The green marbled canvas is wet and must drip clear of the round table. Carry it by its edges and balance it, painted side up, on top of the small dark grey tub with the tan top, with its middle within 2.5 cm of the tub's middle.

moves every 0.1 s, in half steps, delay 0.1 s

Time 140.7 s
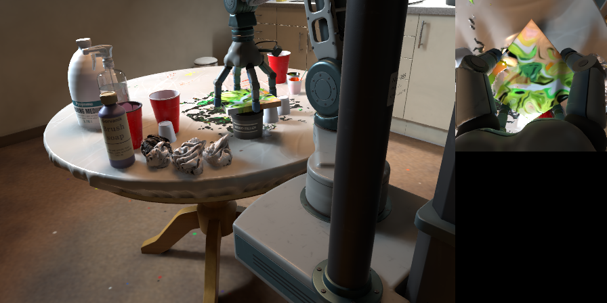C526 R508581499500600500404500472147t500418657i583500658m500583657r417500658e545490443

hold
hold
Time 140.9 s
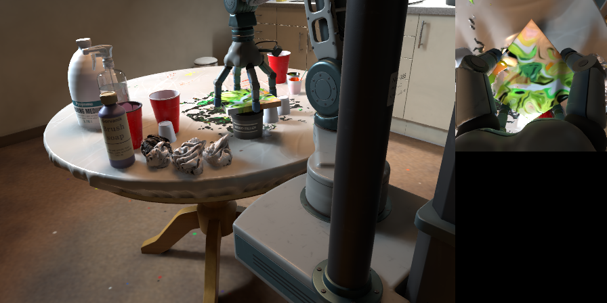C526 R508581499500600500404500472147t500418657i583500658m500583657r417500658e545490443

hold
hold
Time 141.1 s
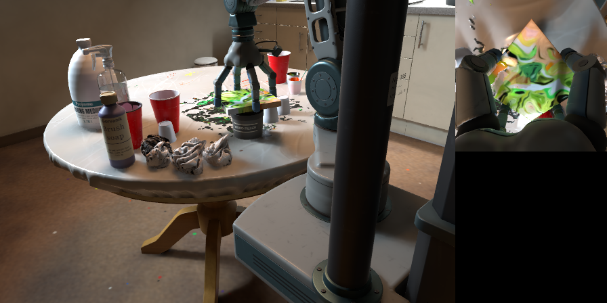C526 R508581499500600500404500472147t500418657i583500658m500583657r417500658e545490443

hold
hold
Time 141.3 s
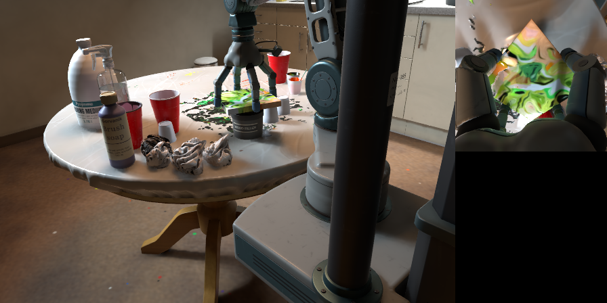C526 R508581499500600500404500472147t500418657i583500658m500583657r417500658e545490443

hold
R502506500
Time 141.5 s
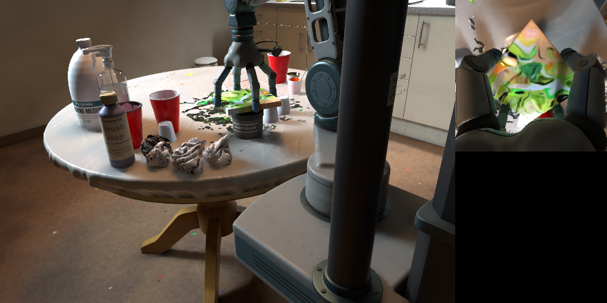C526 R508581499500600500404500472147t500418657i583500658m500583657r417500658e545490443

R504516500
R504524500
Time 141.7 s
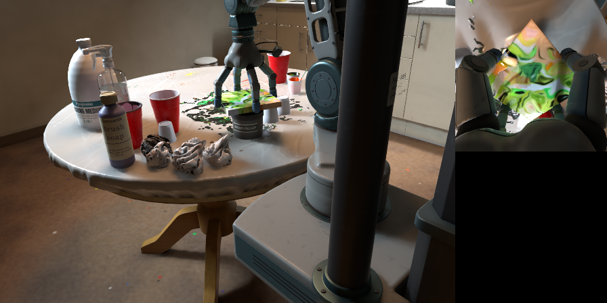C526 R509583499500600500404500472147t500418657i583500658m500583657r417500658e545490443

R502528500
R500526500e503506510
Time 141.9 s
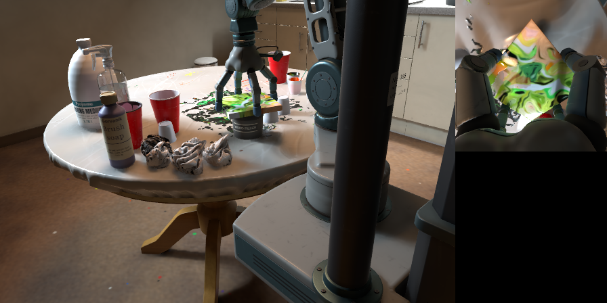C526 R509585499500600500404500472147t500418657i583500658m500583657r417500658e545490444

R500522500
R502516500
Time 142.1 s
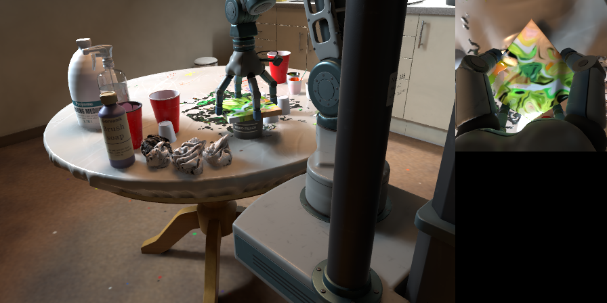C526 R509588499500600500404500472147t500418657i583500658m500583657r417500658e545491445

R500510500
hold
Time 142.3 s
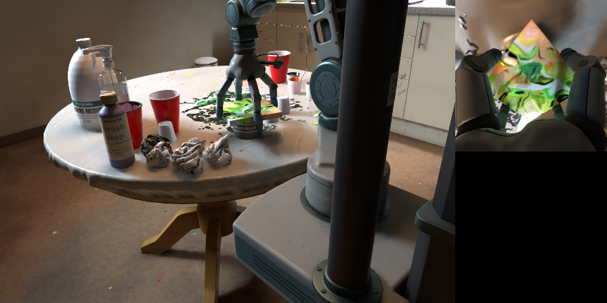C526 R509590499500600500404500472147t500418657i583500658m500583657r417500658e544491446

hold
hold
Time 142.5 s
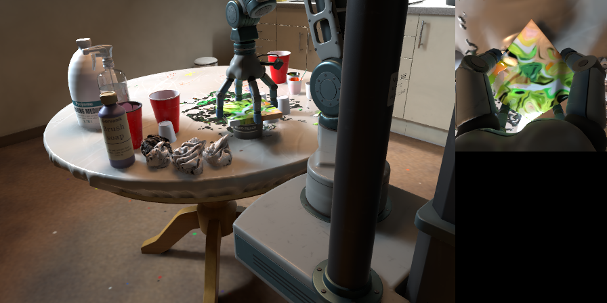C526 R509590499500600500404500472147t500418657i583500658m500583657r417500658e545491446

Rt500519503i471500503m500470503r529500503
Rt500506501i490500502m500490502r510500502
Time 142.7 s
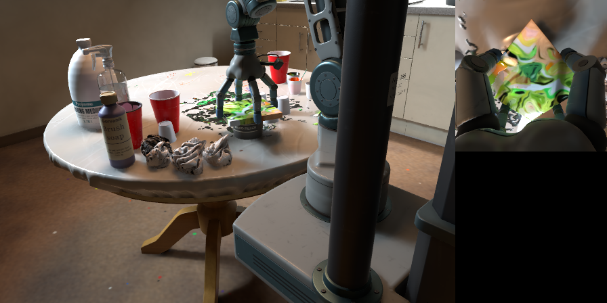C526 R509590499500600500404500472147t500418657i583500658m500584657r417500658e545491446

Rt500499500i501500500m500501500r499500500
Rt500497500i503500500m500503500r497500500
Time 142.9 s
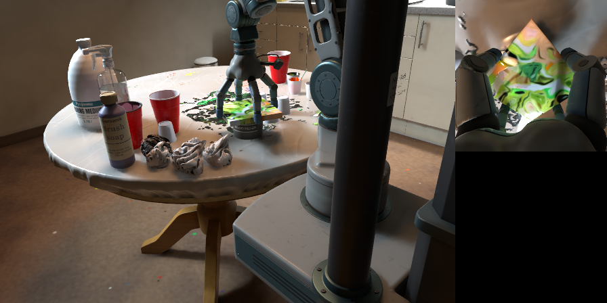C526 R509590499500600500404500472149t500417657i584500657m500585657r416500657e545491446

Rt500496500i505500500m500505500r495500500
Rt500493501i509500500m500509500r491500500
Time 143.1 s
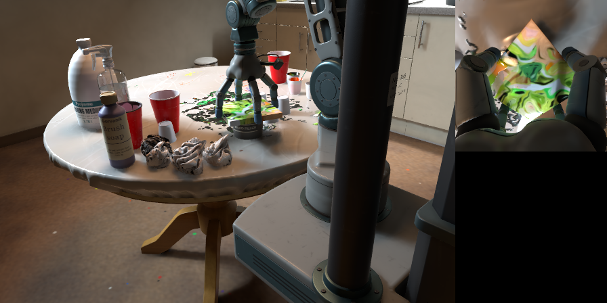C526 R509590499500600500404500472153t500415657i586500657m500587657r414500657e545491446

Rt500491500m500507500r493500500
Rt500495500i504500500m500503500
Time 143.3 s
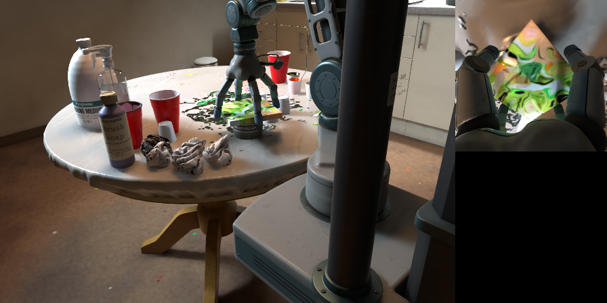C526 R509590499500600500404500472161t500408657i593500657m500594657r407500657e544491446

hold
hold
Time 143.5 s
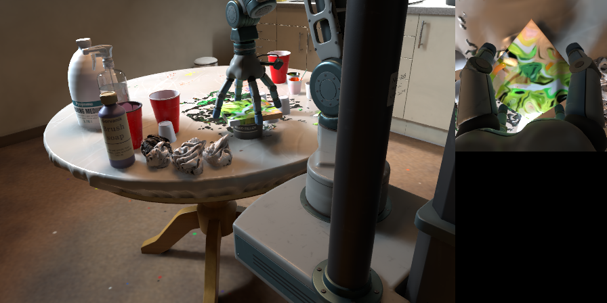C526 R509590499500600500404500472161t500406657i594500657m500594657r406500657e544491446

R500496500
R500478500
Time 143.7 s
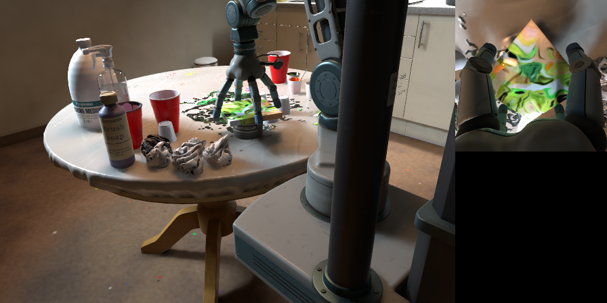C526 R509589499500600500404500472161t500407657i594500657m500593657r406500657e545491446

R500456500
R500430500
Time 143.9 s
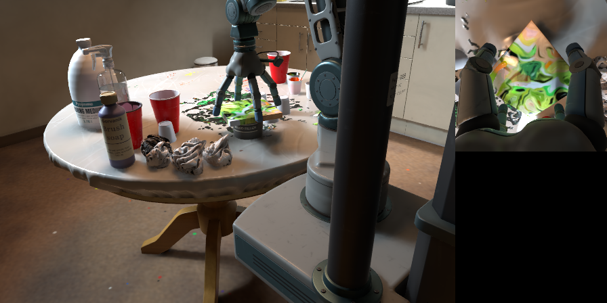C526 R509585499500600500404500472161t500407657i594500657m500593657r406500657e546491444

R498416500
R500418500
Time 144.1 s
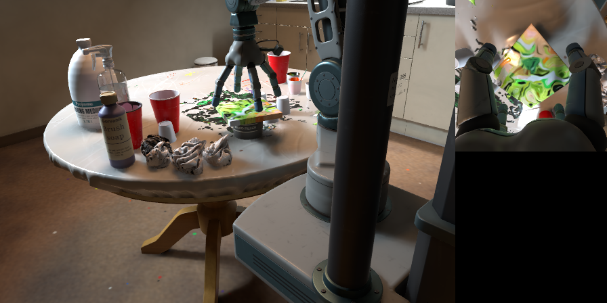C526 R509576499500600500404500472161t500407657i594500657m500593657r406500657e547490442

R500432500
R500454500
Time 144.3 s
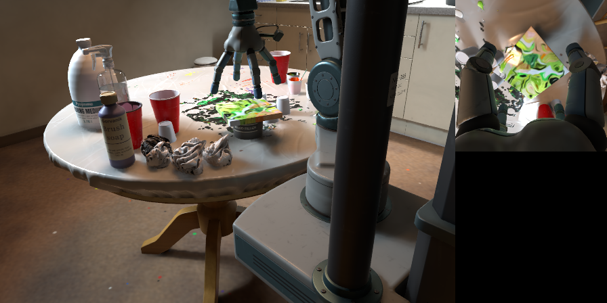C526 R509568499500600500404500472161t500407657i594500657m500593657r406500657e548489440

R498476500
R500490502
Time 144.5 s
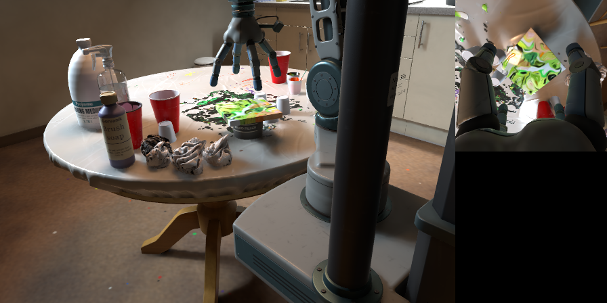C526 R509565499500600500404500472161t500407657i594500657m500593657r406500657e548489439

hold
hold
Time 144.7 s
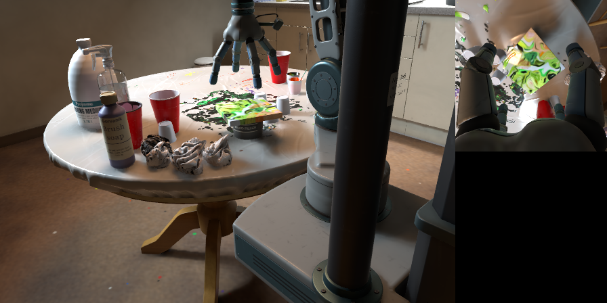C526 R509565499500600500404500472161t500407657i594500657m500593657r406500657e548489440

hold
hold
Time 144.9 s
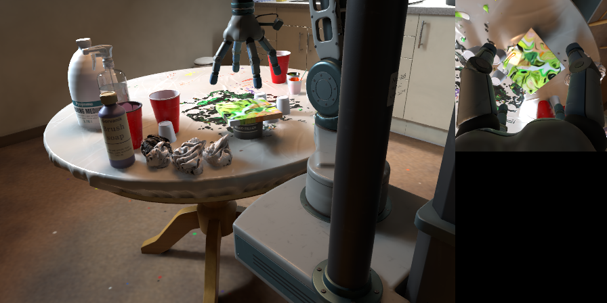C526 R509565499500600500404500472161t500407657i594500657m500593657r406500657e548489440

hold
hold
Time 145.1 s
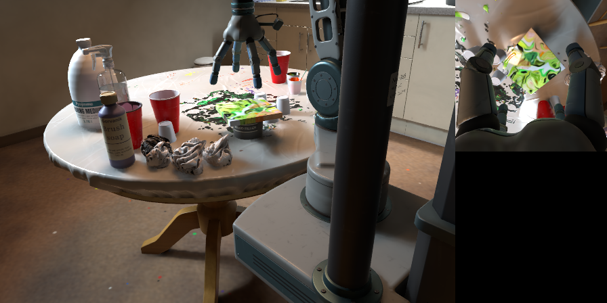C526 R509565500500600500404500472161t500407657i594500657m500593657r406500657e548489440

hold
hold
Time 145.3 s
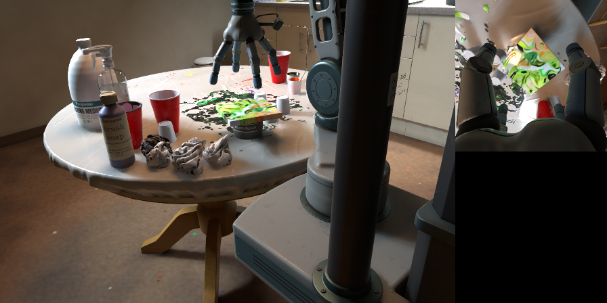C526 R509565500500600500404500472161t500407657i594500657m500593657r406500657e548489440

hold
hold
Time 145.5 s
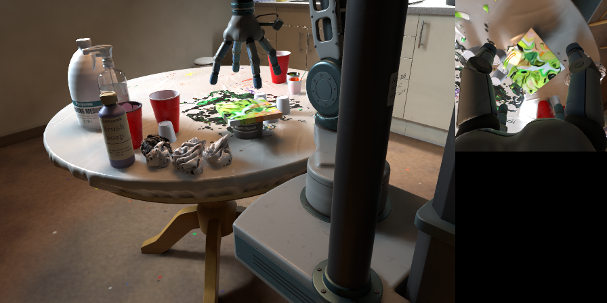C526 R509565500500600500404500472161t500407657i594500657m500593657r406500657e548489440

hold
hold
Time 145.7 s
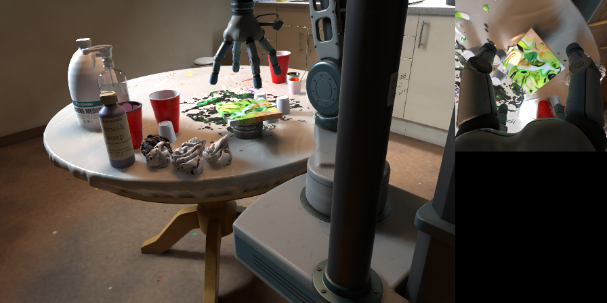C526 R509565500500600500404500472161t500407657i594500657m500593657r406500657e548489440

hold
hold
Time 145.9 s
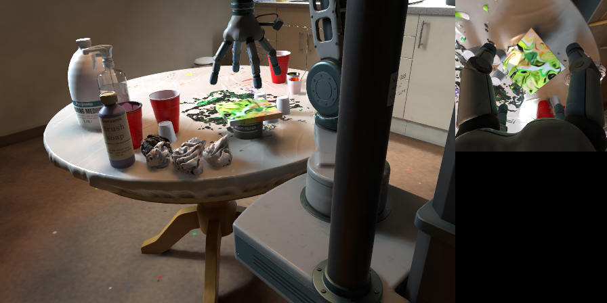C526 R509565500500600500404500472161t500407657i594500657m500593657r406500657e548489440

hold
hold
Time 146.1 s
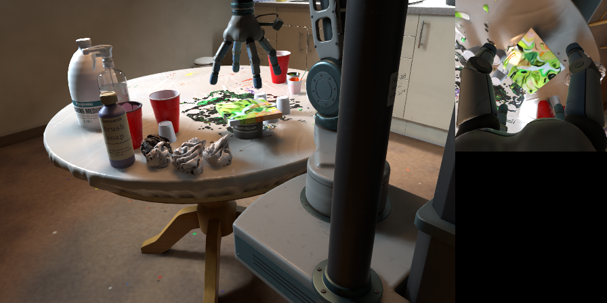C526 R509565500500600500404500472161t500407657i594500657m500593657r406500657e548489440

hold
hold
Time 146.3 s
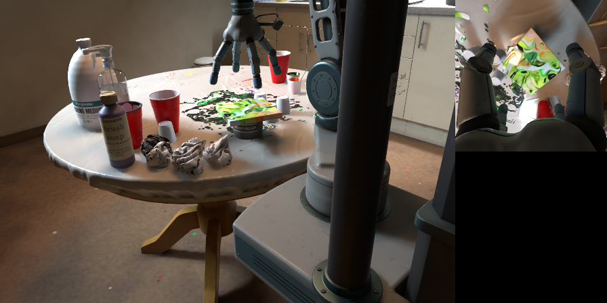C526 R509565500500600500404500472161t500407657i594500657m500593657r406500657e548489440

hold
hold
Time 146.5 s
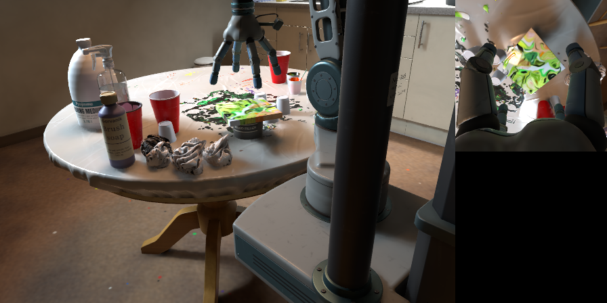C526 R509565500500600500404500472161t500407657i594500657m500593657r406500657e548489440

hold
hold
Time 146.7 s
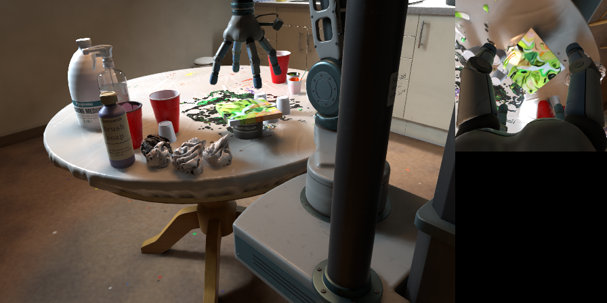C526 R509565500500600500404500472161t500407657i594500657m500593657r406500657e548489440

hold
hold
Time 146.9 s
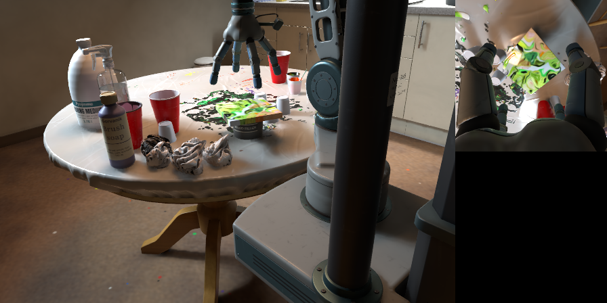C526 R509565500500600500404500472161t500407657i594500657m500593657r406500657e548489440

done
